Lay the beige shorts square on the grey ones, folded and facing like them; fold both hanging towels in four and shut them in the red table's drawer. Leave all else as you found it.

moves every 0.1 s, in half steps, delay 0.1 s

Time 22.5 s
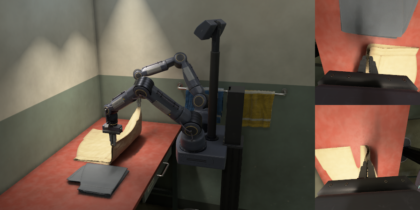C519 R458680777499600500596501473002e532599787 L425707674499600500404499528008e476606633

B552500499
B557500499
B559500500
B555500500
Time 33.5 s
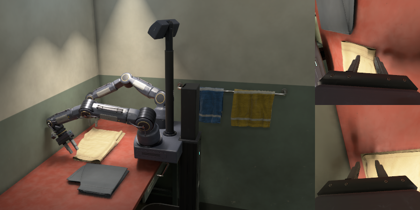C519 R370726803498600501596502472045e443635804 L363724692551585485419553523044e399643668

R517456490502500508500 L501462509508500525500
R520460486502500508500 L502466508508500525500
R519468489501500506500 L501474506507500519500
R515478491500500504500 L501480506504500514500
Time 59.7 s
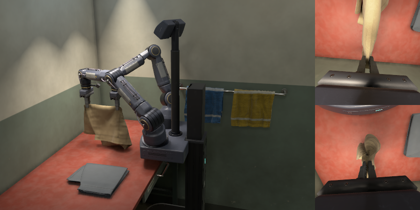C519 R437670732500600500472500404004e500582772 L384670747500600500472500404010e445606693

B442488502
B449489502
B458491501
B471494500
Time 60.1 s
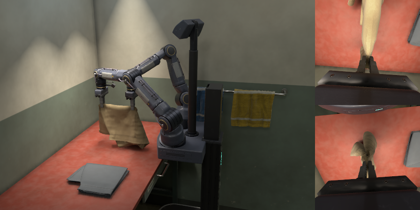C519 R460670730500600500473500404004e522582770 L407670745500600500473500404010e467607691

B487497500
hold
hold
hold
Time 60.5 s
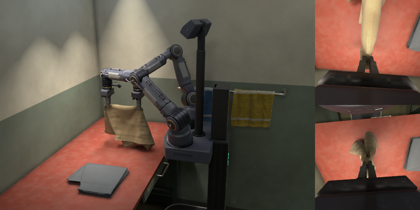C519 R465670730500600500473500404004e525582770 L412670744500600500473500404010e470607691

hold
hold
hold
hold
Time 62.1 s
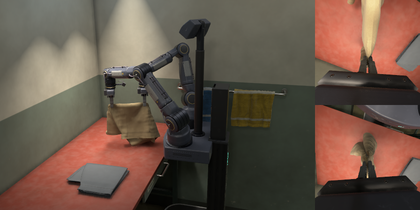C519 R476668746500600500515500401004e542581780 L421668738500600500515500401004e479596684

R516498542502466499500 L534498482500468500500
R516498542500466500500 L535498481500468500500
R516498542500466500500 L538498482500468500500
R515498540500468500500 L538498482500468500500
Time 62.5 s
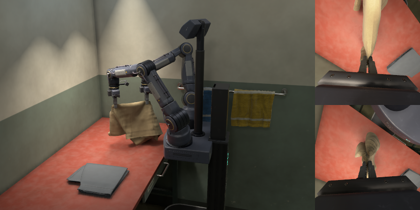C519 R479668755500600500538500408004e548581782 L428668734500600500538500408004e485590681

R512498539500468500500 L539498484500468500500
R511498538502468499500 L542498484500468500500
R508498537503466501500 L545498485500468500500
R505498536501466502500 L544498488500468500500
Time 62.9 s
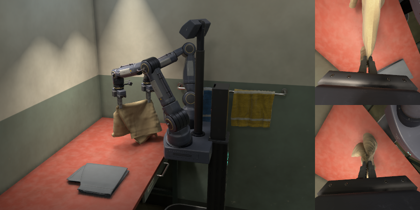C519 R481668764500600500559500419004e552581783 L437668731500600500559500419004e491586678

R503498533500468500500 L545498489500468500500
R501498532500468500500 L547498493500468500500
R500496531500468500500 L547498493500468500500
R500496531500466500500 L550498494500466500500
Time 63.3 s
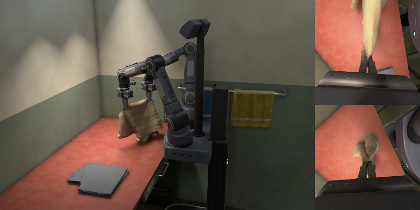C519 R481668771500600500577500436004e553581783 L446668730500600500577501436004e498583675

R500498528501468502500 L550498494499468498500
R499498526503468501500 L552498494499468498500
R498498524502468499500 L554498496500468500500
R498498524500468500500 L554498496500468500500
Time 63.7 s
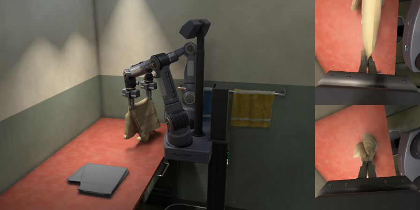C519 R481668778500600500590500456004e553581783 L457668729500600500590500456004e504580672

R500498519500472500500 L546498498500474500500
R500496512501480502500 L534498498500482500500
R500498504 L518500499500490500500
R501498502500496500500
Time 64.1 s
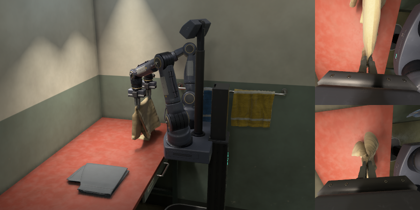C519 R480668781500600500596500472004e554581784 L465668729500600500596500472004e508579671

hold
L501498497
hold
hold
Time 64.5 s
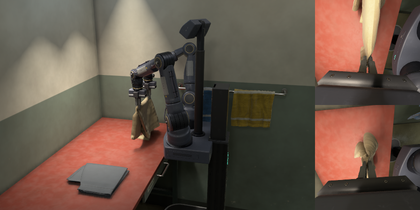C519 R480668782500600500596500473004e553581784 L465668729500600500596500472004e508579671

R502496496
L502498496
hold
hold
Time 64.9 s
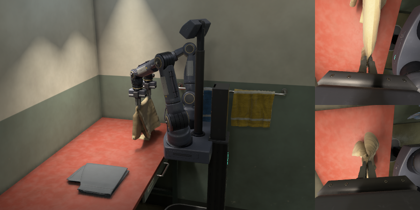C519 R480668781500600500596500473004e553581784 L465668729500600500596500472004e508579670

L501498497
hold
hold
hold
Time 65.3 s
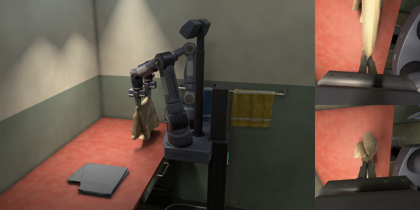C519 R480668781500600500596500473004e553581784 L465668729500600500596500472004e508579670

hold
hold
hold
hold
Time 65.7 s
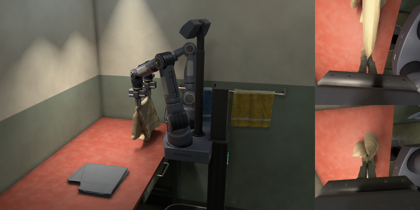C519 R480668781500600500596500473004e553581784 L465668729500600500596500472004e508579670

hold
hold
hold
hold
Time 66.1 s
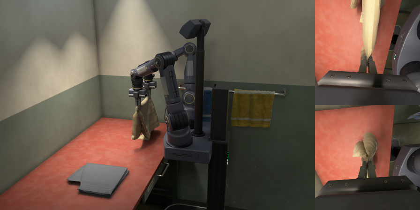C519 R480668781500600500596500473004e553581784 L465668729500600500596500472004e508579670

hold
hold
hold
hold
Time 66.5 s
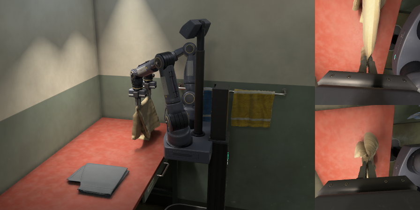C519 R480668781500600500596500473004e553581784 L465668729500600500596500472004e508579670

hold
hold
hold
hold
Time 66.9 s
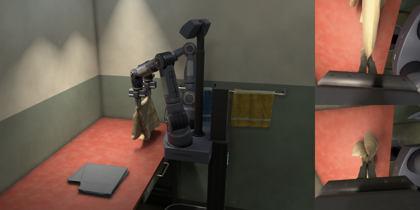C519 R480668781500600500596500473004e553581784 L465668729500600500596500472004e508579670

hold
hold
hold
hold
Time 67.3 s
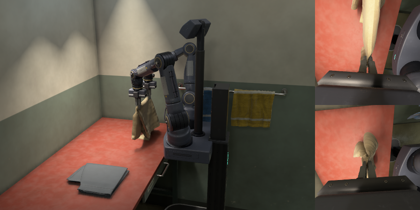C519 R480668781500600500596500473004e553581784 L465668729500600500596500472004e508579670

hold
hold
hold
hold
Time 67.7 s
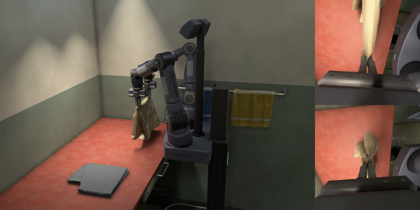C519 R480668781500600500596500473004e553581784 L465668729500600500596500472004e508579670

hold
hold
hold
hold
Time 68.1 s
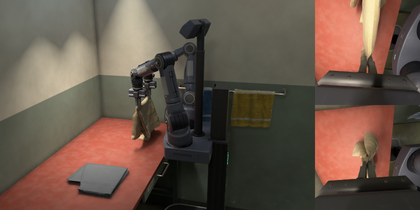C519 R480668781500600500596500473004e553581784 L465668729500600500596500472004e508579670

hold
hold
hold
R495510496 L493510497
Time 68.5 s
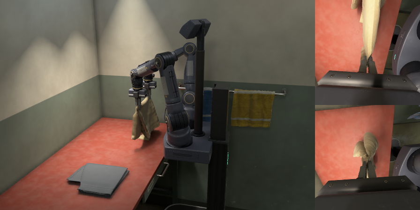C519 R480668781500600500596500473004e553581784 L465668729500600500596500472004e508579670

R485524495 L485524495
R473538493 L474540492
R464548491 L464548491
R462552490 L461552489
